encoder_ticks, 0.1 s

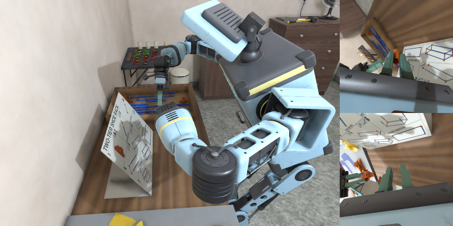R joints 125 59 -97 117 -72 55 -127, 469 -159 205, 9 57 -82, 2 -82 -57, 19. L joints 123 43 -98 120 -74 41 25, 423 17 211, -1 -71 -71, 71 49 -51, 15. Torso joints 396. Base. Camera 422 783 770, 0 -83 -55, -100 2 -3
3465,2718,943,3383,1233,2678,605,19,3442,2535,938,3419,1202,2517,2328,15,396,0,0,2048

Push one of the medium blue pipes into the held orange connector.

3452,2746,939,3336,1207,2720,538,19,3442,2535,938,3418,1203,2517,2328,0,396,0,0,2048
